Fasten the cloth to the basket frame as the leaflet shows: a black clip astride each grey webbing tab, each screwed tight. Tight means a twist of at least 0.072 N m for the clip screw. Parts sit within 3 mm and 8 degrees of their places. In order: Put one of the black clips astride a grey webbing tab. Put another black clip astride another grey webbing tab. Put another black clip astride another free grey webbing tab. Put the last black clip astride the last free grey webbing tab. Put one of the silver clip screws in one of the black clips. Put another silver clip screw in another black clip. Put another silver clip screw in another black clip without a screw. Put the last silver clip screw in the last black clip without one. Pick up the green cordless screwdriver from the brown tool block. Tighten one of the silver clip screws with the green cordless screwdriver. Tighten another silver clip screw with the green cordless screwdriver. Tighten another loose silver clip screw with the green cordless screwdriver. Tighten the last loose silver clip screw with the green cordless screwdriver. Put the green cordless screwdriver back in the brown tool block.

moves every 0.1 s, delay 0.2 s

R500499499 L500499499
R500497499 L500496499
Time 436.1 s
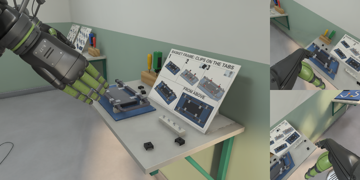C522 R469535360509561578584538461096t515488623i521606624m504606625r487607622l472604602e468511263 L421538483569565468480474405096t515512623i521394624m504394625r487393622l472396602e330558465

R500490499e500491500 L500489499e500491500
R500481498e500482500 L500480499e500482500
R500475498e500476500 L500474498e500476500
R500475498e500476500 L500474498e501476501
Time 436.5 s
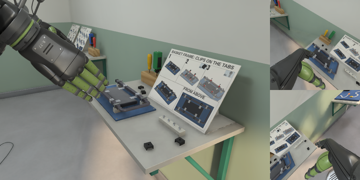C522 R469531360509561578584538461096t515488623i521606624m504606625r487607622l472604602e468507263 L421534483569565468480474405096t515512623i521394624m504394625r487393622l472396602e331554465

R500476499e500477501 L500476499e501478501
R500481499e501480501 L500481499e499481499
R500490499e501487500 L500490499e497488497
hold
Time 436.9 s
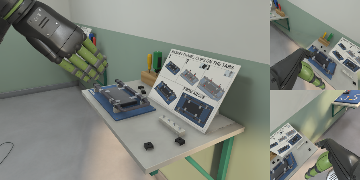C522 R470521360509561578584538461096t515488623i521606624m504606625r487607622l472604602e468497263 L421524483569565468480474405096t515512623i521394624m504394625r487393622l472396602e331544465

L499499498
hold
hold
hold
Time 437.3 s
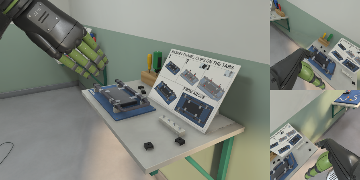C522 R470521360509561578584538461096t515488623i521606624m504606625r487607622l472604602e468496263 L421524483569565468480474405096t515512623i521394624m504394625r487393622l472396602e330543464

B502501503
B507503511
B513507522
B519510532
B525513542
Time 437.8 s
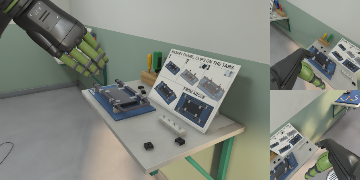C522 R470520361508561579585538462096t515488623i521606624m504606625r487607622l472604602e470496265 L420523484570565469481474405096t515512623i521394624m504394625r487393622l472396602e330543465

B530516551
B535519558
B539521565
B541523571
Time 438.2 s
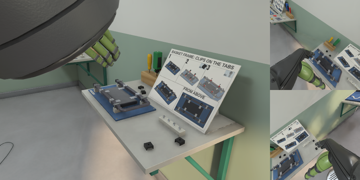C522 R475521381498561579588538473096t515488623i521606624m504606625r487607622l472604602e487496285 L411524497573565477493474404096t515512623i521394624m504394625r487393622l472396602e324543467

B543525575
B546526579
B547527581
R499499500 B547527580
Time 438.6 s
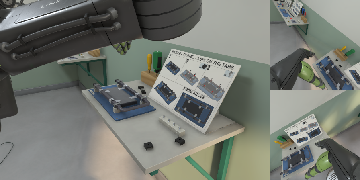C522 R480521416482561577592538491096t515488623i521606624m504606625r487607622l472604602e510496324 L393524516576565493513474404096t515512623i521394624m504394625r487393622l472396602e313543468

L499499499 B547527580
B546526578
B543524575
B540522570
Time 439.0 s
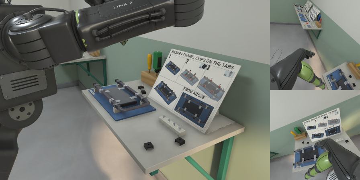C522 R474521462462561569591538516096t515488623i521606624m504606625r487607622l472604602e529496388 L363524535575565513538474411096t515512623i521394624m504394625r487393622l472396602e298543467

B537521563
B533518555
B528515547
B522511538
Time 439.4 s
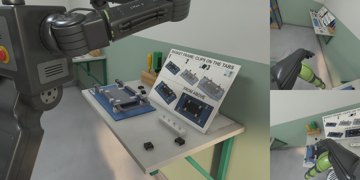C522 R462521491450562561587538533096t515488623i521606624m504606625r487607622l472604602e530495422 L340524543571565527554474420096t515512623i521394624m504394625r487393622l472396602e290543464

B517509528
B511505518
B505502508
hold
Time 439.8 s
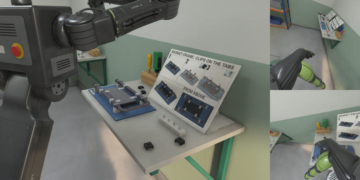C522 R452521509443562555582538543096t515488623i521606624m504606625r487607622l472604602e529496447 L325524545568565535563474427096t515512623i521394624m504394625r487393622l472396602e285543462

hold
hold
hold
hold
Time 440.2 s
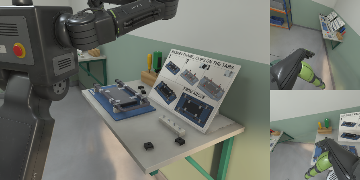C522 R452520510442561554582538544096t515488623i521606624m504606625r487607622l472604602e528496451 L324524545567565536564474427096t515512623i521394624m504394625r487393622l472396602e284543462

hold
hold
hold
hold
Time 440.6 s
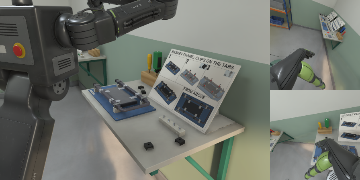C522 R451521511443562554582538544096t515488623i521606624m504606625r487607622l472604602e528496451 L323524546567565536564474427096t515512623i521394624m504394625r487393622l472396602e284543462

R498500499499500502500
R495502499498499505500
R491505498496499508500
R487507497494499512500e501504501
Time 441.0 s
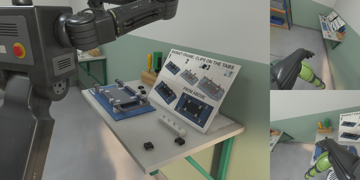C522 R450521510441561553581540544096t515488623i521606624m504606625r487607622l472604602e528496451 L324524545567565536564474427096t515512623i521394624m504394625r487393622l472396602e284543462

R482507496492499517500e500504501
R478507494491499520500e501508502
R475506493488500524500e501511503
R472504493486501528500e501512503
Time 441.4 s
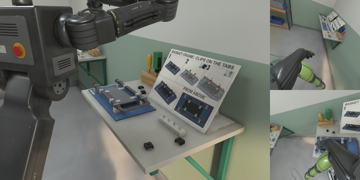C522 R443524509429553547570559540096t515488623i521606624m504606625r487607622l472604602e528499452 L323524545567565536564474427096t515512623i521394624m504394625r487393622l472396602e284543462

R471500493484502531500e501512502
R470496493481503534500e502515502
R471490495478504537500e501518503
R473484497476506540500e501518502
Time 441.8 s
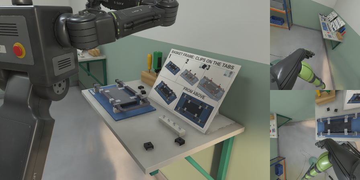C522 R432524507414532540544586525096t515488623i521606624m504606625r487607622l472604602e529503453 L323524545567565536564474427096t515512623i521394624m504394625r487393622l472396602e284543462

R477479502473509542500e501519502
R483475508471510544500e501520501
R491471514469512546500e500524501
R501470522466514546500e502524499
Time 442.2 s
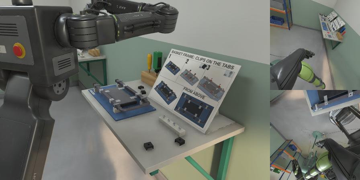C522 R418516507412491547481597483096t515488623i521606624m504606625r487607622l472604602e529512454 L323524545567565536564474427096t515512623i521394624m504394625r487393622l472396602e284543462

R510472530464515548500e499523500
R520478538464516548500e498524500
R530485543464518548500
R540496547464519548500
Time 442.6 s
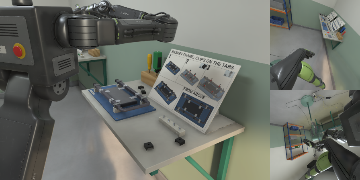C522 R420503519441470575422544456096t515488623i521606624m504606625r487607622l472604602e529521454 L323524545567565536564474427096t515512623i521394624m504394625r487393622l472396602e284543462

R548508549464520548500
R554521548464521547500
R558533544465522545500
R560544537468524542500e498520494
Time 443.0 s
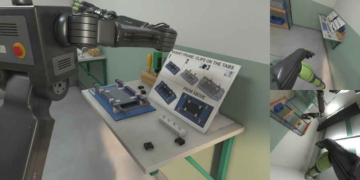C522 R436503538477487597408471474096t515488623i521606624m504606625r487607622l472604602e529529453 L324524545567565536564474427096t515512623i521394624m504394625r487393622l472396602e284543462

R559554528469525540500e498518494
R557562519471526538500e498519493
R554567510473527534500e497518494
R548567501475527530500e497515495
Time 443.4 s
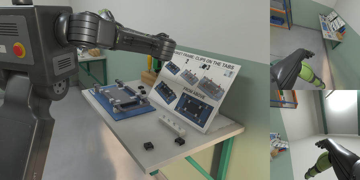C522 R465526556508537592453420536096t515488623i521606624m504606625r487607622l472604602e528540450 L324524545567565536564474427096t515512623i521394624m504394625r487393622l472396602e284543462

R542566494476526527500e497514495
R537563487478524523500e497513495
R531557482481523519500e497512495
R526551479483521516500e497511495
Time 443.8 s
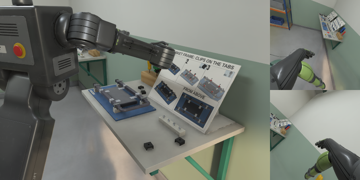C522 R483553556514569571502428570096t515488623i521606624m504606625r487607622l472604602e527545448 L324524545567565536564474427096t515512623i521394624m504394625r487393622l472396602e284543462

R521543479485519513500e498508496
R517536480487516510500e498506497
R512528482490513507500e498505498
R509520485492510505500
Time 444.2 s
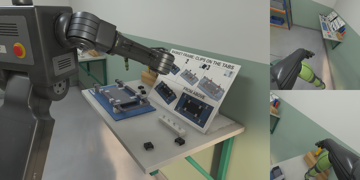C522 R495578546512589544544456578096t515488623i521606624m504606625r487607622l472604602e526550445 L324524545567565536564474427096t515512623i521394624m504394625r487393622l472396602e284543462

R505513490495506504500
R503505494
R501501497
R501498499500500500500
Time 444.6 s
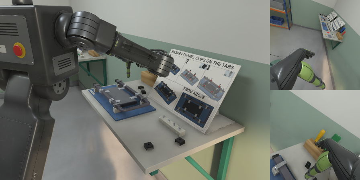C522 R498586541510594533556467576096t515488623i521606624m504606625r487607622l472604602e525551444 L324524546567565536564474427096t515512623i521394624m504394625r487393622l472396602e284543461

hold
hold
R500499499
hold
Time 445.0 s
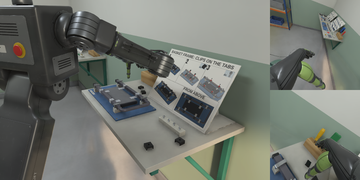C522 R498587541510594533557468576096t515488623i521606624m504606625r487607622l472604602e525551444 L323524545567565536564474427096t515512623i521394624m504394625r487393622l472396602e284543461

R501498498
R501498497
hold
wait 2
Rm500499500
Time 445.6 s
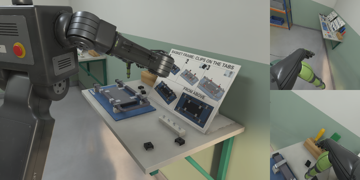C522 R498586540510594533557468576096t515488623i521606624m504606625r487607622l472604602e525551444 L324524545567565536564474427096t515512623i521394624m504394625r487393622l472396602e284543461

Ri498500500m500488501r500494501l500499501
Ri496500500m500457488r500467498l502482507
Ri495500500m501442464r502439474l505451500
Rm502458455r502446453l507438474
Ri498500500m502482466r504471452l505458454
Rm501496486r502495473l504485462
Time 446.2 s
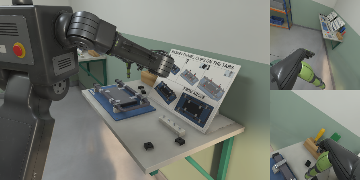C522 R498586540510594533557468576081t515488623i517606624m504562611r486568617l473581609e526551444 L324524545567565536564474427096t515512623i521394624m504394625r487393622l472396602e284543461

Rm500498493r500499492l500501482
Rr500500498l500501494
R503501501500501501500t500510501i500490501m500500497r500500496l500501496
R508504505499502503500t500512502i500489502
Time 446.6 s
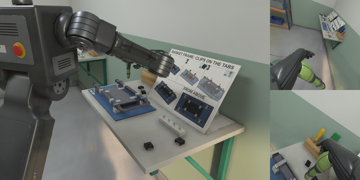C522 R498586540510594533557468576072t515488623i515605624m506544577r490540570l479538563e526551444 L323524545567565536564474427096t515512623i521394624m504394625r487393622l472396602e284543461

R514509509498503507500t500514501i500486501
R518513509497504511500t500512500i500487500
R519516507497505513500t500510500i500489500
R518517505497506514500t500511500i500489500
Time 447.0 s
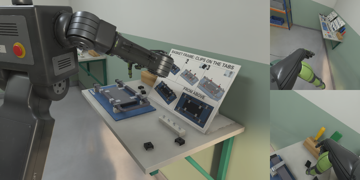C522 R502590543504595530561474574051t515502625i515591626m506544574r490540566l478539559e525552444 L323524545567565536564474427096t515512623i521394624m504394625r487393622l472396602e284543461

R515518502497506514500t500511500i500489500
R511522500498505514500t500509500i500496500
R508525499499505512500t500498500i500499500e499505498
R504522499499503508500t500505499i500491499m500500499r500500499
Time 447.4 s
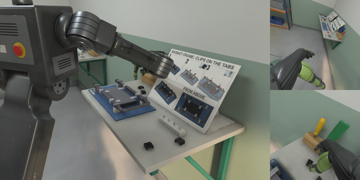C522 R508596545489596526570489570032t515514625i515578626m506544574r490540566l478539559e525552444 L324524545567565536564474427096t515512623i521394624m504394625r487393622l472396602e284543461

R502516499499502505500t500502500i500497500m500499500r499500500
R501507499t500510498i500491498m500500499r500500499
Rt500501500i500503500m500500501r500500501
hold
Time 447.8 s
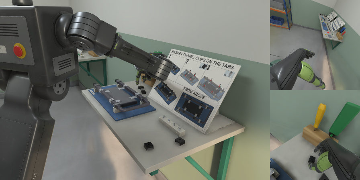C522 R509606546477594525574500567024t515519624i516571625m506543574r490540566l478539559e524555443 L324524545567565536564474427096t515512623i521394624m504394625r487393622l472396602e284543462

hold
R501500498
R501502498501501500500
R501504497
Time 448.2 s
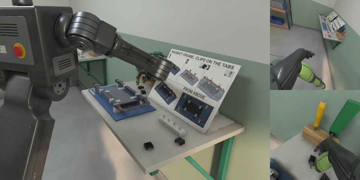C522 R509606546477594525574500567024t515520624i516574625m506543575r490540566l478539559e524555443 L324524545567565536564474427096t515512623i521394624m504394625r487393622l472396602e284543462

R501505497
R501504498
R501505498501501500500
R500505498
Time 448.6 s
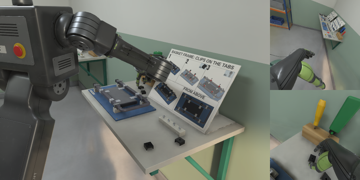C522 R510609545477594526575500566024t515520624i516574625m506543575r490540566l478539559e524556442 L324524545567565536564474427096t515512623i521394624m504394625r487393622l472396602e284543462

R500503498
R501501499
R501501499
R500501499
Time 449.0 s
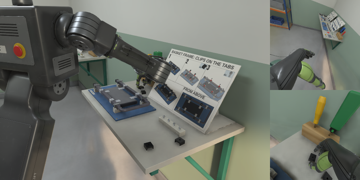C522 R510610545478594527576499565024t515520624i516574625m506543575r490540566l478539559e523557442 L324524545567565536564474427096t515512623i521394624m504394625r487393622l472396602e284543462

R500501499
R501501499
R501501499
R500502499
